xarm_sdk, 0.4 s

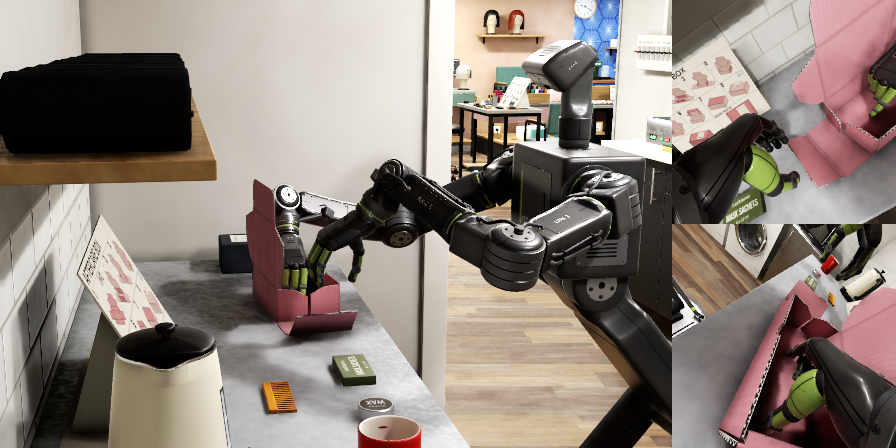R 567 -172 12, 2 0 -100, -6 100 0, 73, tips 15 -14 122, 15 105 124, 6 44 74, -10 40 66, -21 39 60. L 526 99 129, 0 -18 -98, -100 6 -1, 45, tips 15 -16 124, 21 -77 126, 4 -77 126, -13 -77 122, -27 -79 110. Base. Camera 815 1769 576, -17 -97 -20, -99 17 0
right.set_servo_cartesian([567.0, -171.8, 11.9, 179.9, 1.2, -176.6])
right.set_gripper_position(650)
right.move_thumb(15.3, -13.9, 122.4)
right.move_index(15.2, 104.9, 123.9)
right.move_middle(6.2, 44.1, 74.0)
right.move_ring(-9.6, 40.1, 66.3)
right.move_little(-21.4, 39.0, 59.8)
left.set_servo_cartesian([526.3, 99.4, 129.1, -179.2, -10.5, -93.3])
left.set_gripper_position(400)
left.move_thumb(15.1, -16.4, 124.1)
left.move_index(20.6, -76.6, 125.5)
left.move_middle(3.8, -76.6, 125.5)
left.move_ring(-12.5, -77.4, 121.5)
left.move_little(-27.2, -79.1, 109.6)
base.move(0.0, 0.0, 0.0)

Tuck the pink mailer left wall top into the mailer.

right.set_servo_cartesian([565.5, -172.7, -4.5, 180.3, 0.3, -176.5])
right.set_gripper_position(515)
right.move_thumb(14.3, -7.4, 124.4)
right.move_index(16.2, 107.2, 122.5)
right.move_middle(6.3, 43.8, 74.6)
right.move_ring(-10.2, 40.3, 66.1)
right.move_little(-21.2, 38.9, 59.7)
left.set_servo_cartesian([528.5, 109.5, 127.8, -180.1, -12.5, -86.3])
left.set_gripper_position(402)
left.move_thumb(15.5, -15.7, 123.7)
left.move_index(20.2, -77.4, 125.3)
left.move_middle(3.8, -76.7, 125.6)
left.move_ring(-12.6, -77.1, 121.8)
left.move_little(-27.2, -79.3, 109.6)
